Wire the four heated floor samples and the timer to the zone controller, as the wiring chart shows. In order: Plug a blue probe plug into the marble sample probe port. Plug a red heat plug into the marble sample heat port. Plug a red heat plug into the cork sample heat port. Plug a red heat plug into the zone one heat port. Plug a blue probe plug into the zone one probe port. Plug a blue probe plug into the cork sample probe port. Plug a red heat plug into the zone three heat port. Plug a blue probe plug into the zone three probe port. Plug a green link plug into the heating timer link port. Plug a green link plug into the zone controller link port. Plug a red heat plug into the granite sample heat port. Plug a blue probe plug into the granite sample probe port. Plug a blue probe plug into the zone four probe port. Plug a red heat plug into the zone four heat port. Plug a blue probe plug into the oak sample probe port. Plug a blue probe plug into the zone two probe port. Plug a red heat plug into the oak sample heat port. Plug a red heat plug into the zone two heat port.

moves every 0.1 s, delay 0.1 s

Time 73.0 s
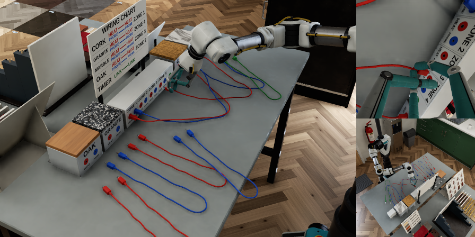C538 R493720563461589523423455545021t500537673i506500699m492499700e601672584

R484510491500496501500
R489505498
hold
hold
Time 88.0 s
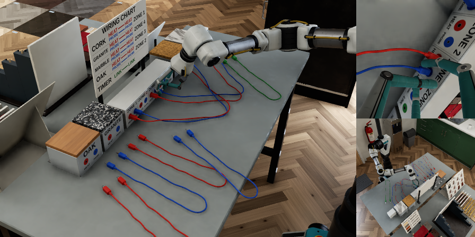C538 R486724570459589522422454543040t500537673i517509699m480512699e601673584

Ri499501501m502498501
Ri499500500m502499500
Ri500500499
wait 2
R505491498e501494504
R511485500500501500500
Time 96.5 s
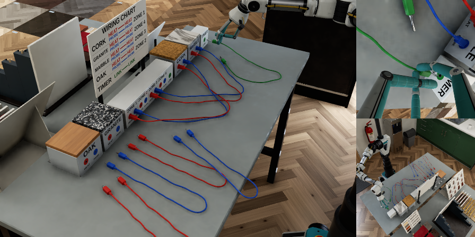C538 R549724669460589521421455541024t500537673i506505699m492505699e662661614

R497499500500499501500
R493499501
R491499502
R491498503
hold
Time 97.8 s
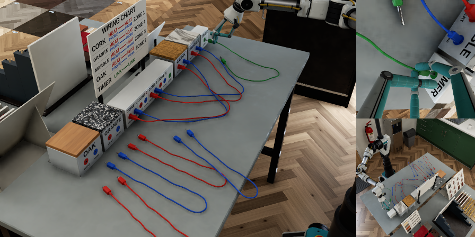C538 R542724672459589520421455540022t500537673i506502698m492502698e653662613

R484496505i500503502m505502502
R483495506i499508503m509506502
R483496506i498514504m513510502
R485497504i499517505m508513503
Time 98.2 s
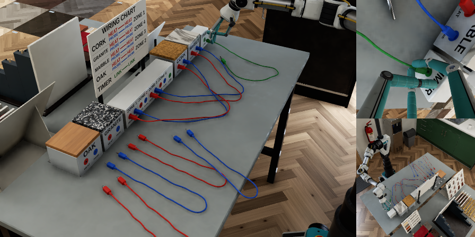C538 R539723674460589520420455541024t500537673i509495700m494495699e647663612

R490498501i499517503m505515502
Ri500517502m501517501
hold
hold
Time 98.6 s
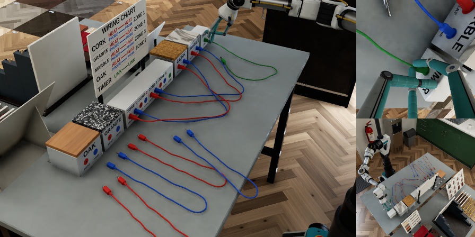C538 R538723675461590520420456541024t500537673i509495699m494495699e645663611

R497498498
R501499496
R504499496
R506499495
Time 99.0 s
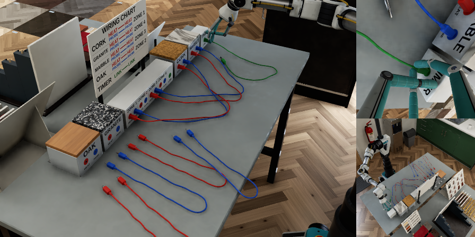C538 R539724674460589521420455541022t500537673i509501700m493500700e648663612

Ri495504500m501504500
R501498497i491502498m502503499
Ri488500496m503500498
Ri486500495m506500497
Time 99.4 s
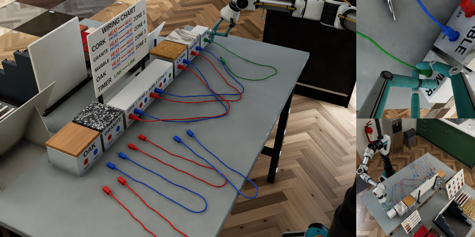C538 R540724673459589521421455540024t500537673i508504700m492504700e650663612

Ri485500495m509500497
Ri502506498m496505499
Ri505508498m493507499
Ri506508498m493507498
Ri510509500m490507500
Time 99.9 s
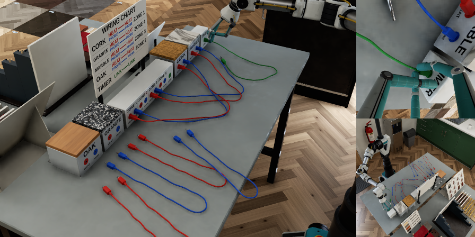C538 R540724674459589521421454540029t500537673i509506697m487508698e650663612

Ri515510503m496500501
Ri517509504m499498502
Ri505500503
Ri496495501
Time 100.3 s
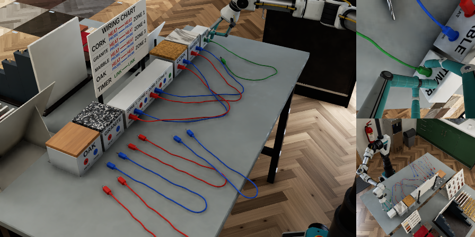C538 R540724674459589521421454540045t500537673i523516699m481510699e650663612

Ri492494499m501500500
Ri494496499
hold
hold
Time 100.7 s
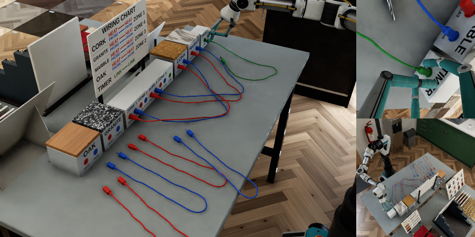C538 R540724674459589521421454540039t500537673i518511700m483510700e650663612

R504491496
R508483492500502500500
R511479483500508500500
R512480474500514500500
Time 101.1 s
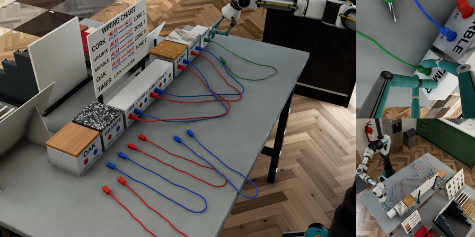C538 R542720672460589522422454543038t500537673i517510700m483510700e654662613

R510485467500518500500
R509488464500521500500e511497502
R508491463500522500500
R508493463500522500500
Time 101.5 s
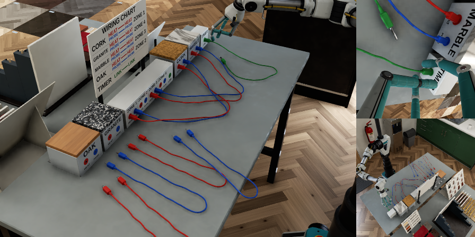C538 R545716662465589530432454558038t500537673i517510700m483510700e658661614

R508496463500522500500
R508498464499523500500
R507499464499523500500
R507501464500523500500
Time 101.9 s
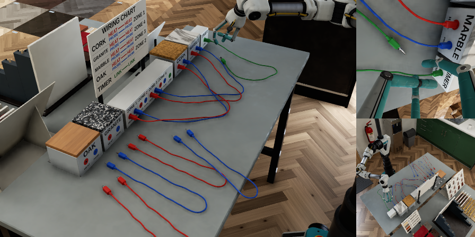C538 R549715650474589538451454574038t500537673i517510700m483510700e659662614

R507502466500521499500
R507503470500519499500
R505502476500515499500
R504502482500511500500
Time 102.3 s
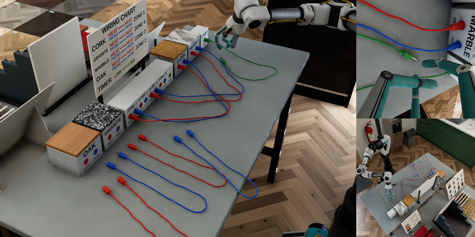C538 R552717639486589543472454584038t500537673i517510700m483510700e653665612

R502500489500507500500
hold
hold
hold
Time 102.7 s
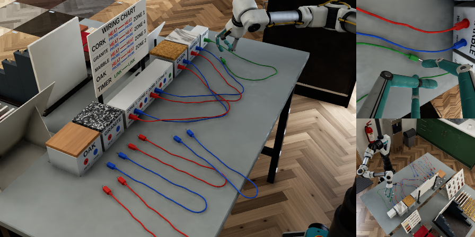C538 R552717636488589544477454586038t500537673i517510700m483510700e651666612

R498501508500499500500
R496505516e500498500
R495515521500498500500
R495524519
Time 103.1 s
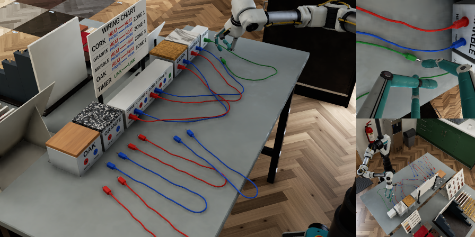C538 R551719641488589544476455586038t500537673i517510700m483510700e651666612

R498533512
R500535503
R503527492
R505515483
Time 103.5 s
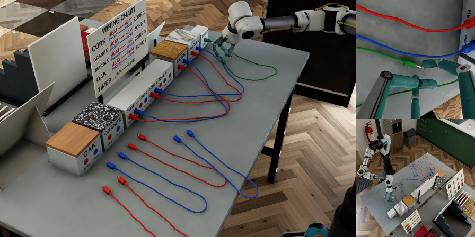C538 R550731643488589544475455586038t500537673i517510700m483510700e651669611

R507505478
R507500478
R505499484
hold
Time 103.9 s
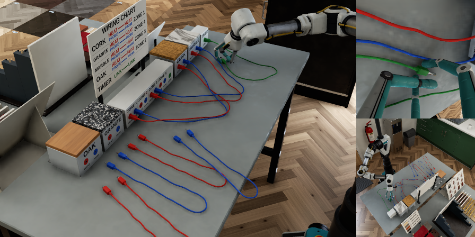C538 R552733637487589544475454585038t500537673i517510700m483510700e653670611

hold
hold
Ri490494500m511494500
hold
Ri490494500m510495500
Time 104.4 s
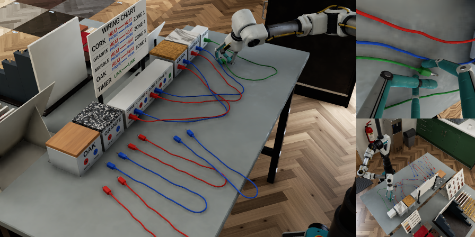C538 R552733636487589544476454586031t500537673i513508700m488507700e653671611

Rm505497500
Ri494496499m507496498
Ri491495498m509495497
Ri489494496m511494496
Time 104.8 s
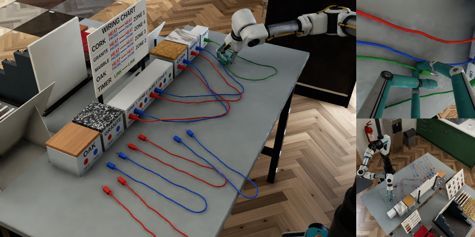C538 R552732636487589544476454586024t500537673i508504701m492504701e653670611

Ri487494495m512494495
Ri485494494m514495494
Ri485496494
Ri484498494m515498494
